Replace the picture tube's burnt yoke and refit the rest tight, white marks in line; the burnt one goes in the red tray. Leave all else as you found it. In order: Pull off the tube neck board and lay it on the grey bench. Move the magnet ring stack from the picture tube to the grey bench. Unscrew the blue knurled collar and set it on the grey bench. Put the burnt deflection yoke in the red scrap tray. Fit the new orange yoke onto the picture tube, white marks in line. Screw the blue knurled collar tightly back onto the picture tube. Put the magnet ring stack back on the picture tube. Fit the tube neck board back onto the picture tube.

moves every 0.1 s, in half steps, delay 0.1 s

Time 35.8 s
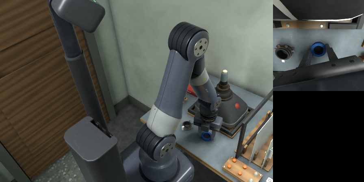C541 R548740431500600500588500452045e525602414

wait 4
R500500500500500500514
hold
hold
hold
R499494497
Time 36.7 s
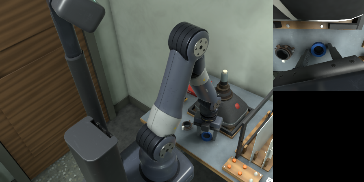C541 R548740431500600500588500452059e525602414

R499472497
R500444500
R503420504
R507404508499500502495
R511398514499502502500
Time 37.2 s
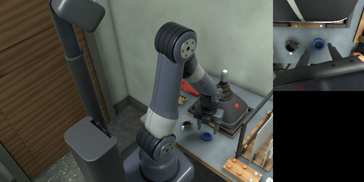C541 R549723432500600500588500452056e510595403

R514396521
R518400525
R521402529
R522402532500502500500
R522402532
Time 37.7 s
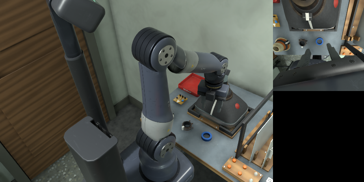C541 R554696439500600500587500451054e498593394

R522402532
R526404533
R530414542500502500500
R538428553
R549452570
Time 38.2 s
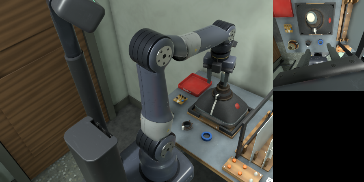C541 R561671450501600500586499449054e499593396

R555484578499502502500
R548522568
R534550547502502501500
R518568523503502499500
R504574505
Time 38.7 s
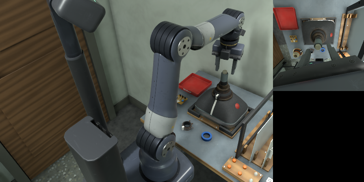C541 R572678465500600500585500448054e513597409

R499576497
R498566499
R498546499500502500500
R499526497
R501510498
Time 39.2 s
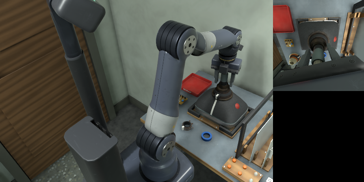C541 R572693464500600500585500447054e516598412

hold
hold
R499500497500500500472
hold
hold
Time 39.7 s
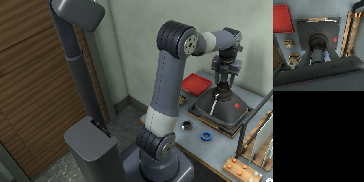C541 R572693464500600500585500447041e516598412

hold
hold
hold
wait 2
R500470500
R500440500
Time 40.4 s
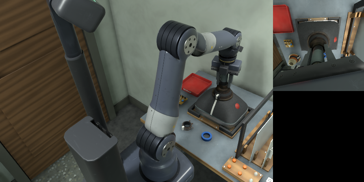C541 R572691464500600500585500447037e516598412

R500420500
R499416497
R499410497
R501412498
R501414498500498500500
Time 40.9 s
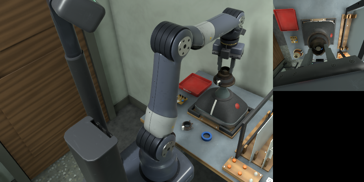C541 R572669464500600500585500447037e511596408

R498418504
R490436524500498500500
R481458551500496500500
R472480576500496500500
R465496590500496500500
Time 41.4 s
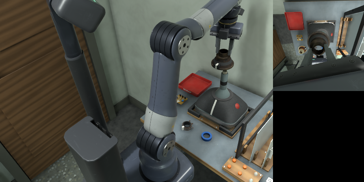C541 R568654475500600500586500450037e512597412

R462516595502496501500
R464532592503496499500
R469554578500496500500
R474570568500496500500
R478580561
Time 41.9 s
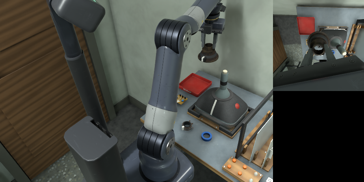C541 R559666499500600499588500453037e515603427

R478584556502496501500
R476586555
R479584554500496500500
R481586551
R482590545502496501500
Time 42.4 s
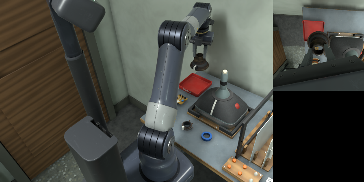C541 R553690514500600499590500456037e517612441

R485596533
R492594520501496498500
R495582509
R498562499500498500500
R500530496
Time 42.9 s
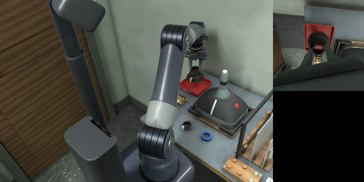C541 R551714520500600500591500459037e519620450

hold
hold
hold
R501496498
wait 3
R501518498
R501540498
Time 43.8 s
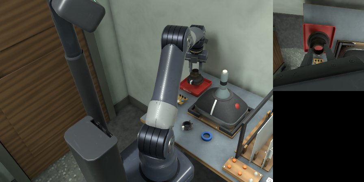C541 R551715520500600500591500459037e520621451

R500544496
R500532496
R499524497
R499514497
R499504497
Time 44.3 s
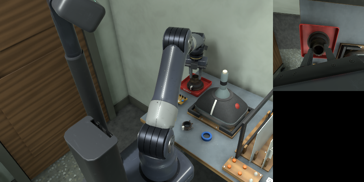C541 R551726520500600500591500459037e521625454

hold
hold
R499496497
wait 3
R501498498500500500517
hold
hold
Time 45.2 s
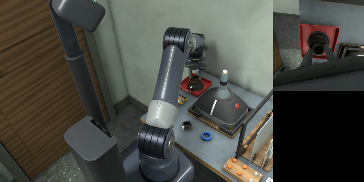C541 R551726520500600500591500459048e521625454

hold
R499488497
R496464494
R488446485502498501500
R468446466500490500500
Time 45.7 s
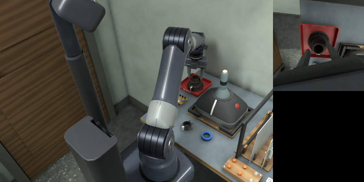C541 R551721520500600500591500459054e519621451

R451462446500480500500
R437484430500472500500
R428498420500466500500
R425500419500464500500
R425496419500464500500
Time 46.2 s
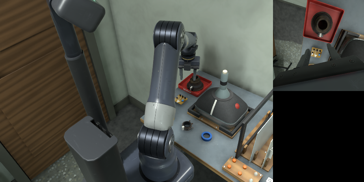C541 R535715503500600500598500482054e509607436

R427494420499464502500
R425492419499462502500
R427490420500464500500
R427488420500464500500
R427486420499464502500
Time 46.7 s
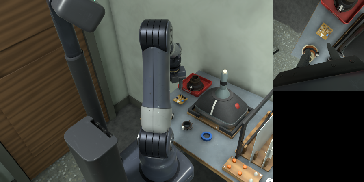C541 R515714482501600501599499516054e499597419

R436492429499466502500
R458508451499474502500
R477518475499482502500
R491512491
R499502497500498500500
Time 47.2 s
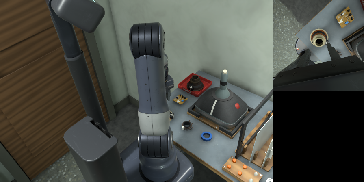C541 R502715468500600500592500540054e495595411

hold
hold
R504518505
R509536509
R508546506
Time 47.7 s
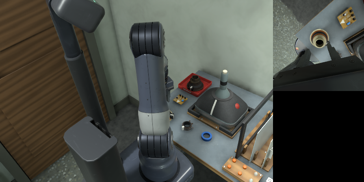C541 R503719469500600500592500540054e496596415

R504546502
R503536499
R502520501
R501508498
hold
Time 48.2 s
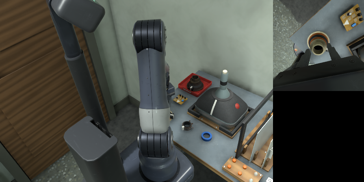C541 R503727470500600500592500540054e497598423

R501500498
R500500500500500500472
hold
R501498498
hold
hold
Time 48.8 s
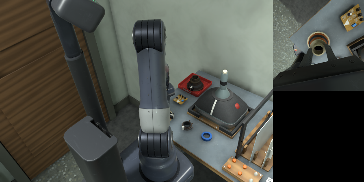C541 R503727470500600500592500540037e497599423

hold
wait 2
R501470498
R503438499
R512412499500508500500
R524398497500516500500
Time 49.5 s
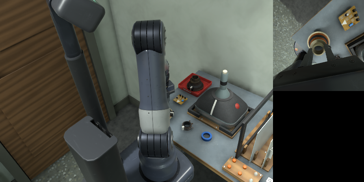C541 R504719470500600500592500539037e496595413

R539394495500528500500
R550400494500536500500
R561408495500538500500
R565412495500538500500
R570414495500538500500
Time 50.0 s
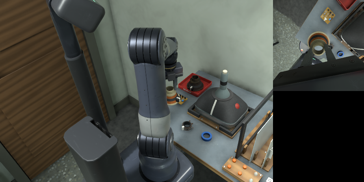C541 R516692469499600500599501511037e495593397

R571414494501538498500
R571414494499540497500
R570414495498540499500
R572416496500538500500
R574418495500538500500
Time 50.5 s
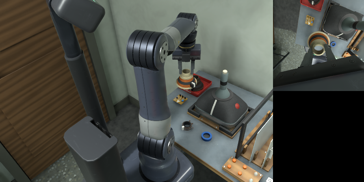C541 R535669467499600500597500474037e496593395

R582432493501538498500
R594452492501538498500
R604476490500538500500
R603496492500536500500
R590504492498530499500
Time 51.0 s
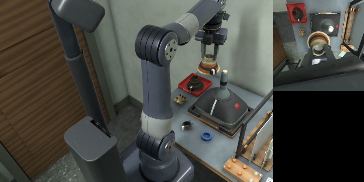C541 R560656465499600500581501442037e505594404

R568502495498530499500
R536500496501558498500
R510500498501592498500
R498498499498608499500
R498498499497602501500
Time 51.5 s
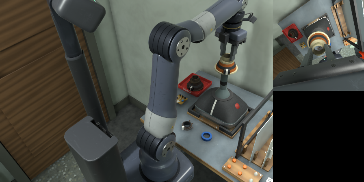C541 R572657464500600500536500407037e510596407

R501498498500564500500
R501496498501522498500
R498496499500504500500
hold
hold
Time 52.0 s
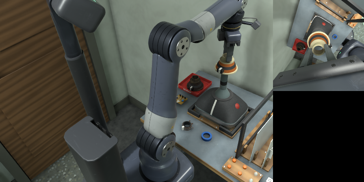C541 R572657464500600500497500400037e510596407

hold
hold
R499498497
hold
R499498497
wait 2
R498514499
R498534499
R498552499
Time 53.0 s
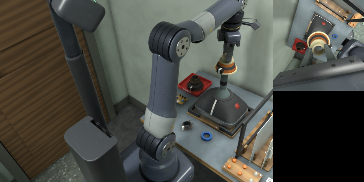C541 R572659464500600500497500400037e510596407

R499558497
R499554497500502500500
R499546497
R498544499
R500548500
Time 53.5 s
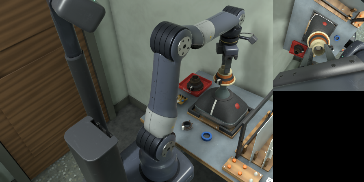C541 R572674464500600500496500400037e512596408

R501554498
R499558497
R499556497
R498548499
R499532497
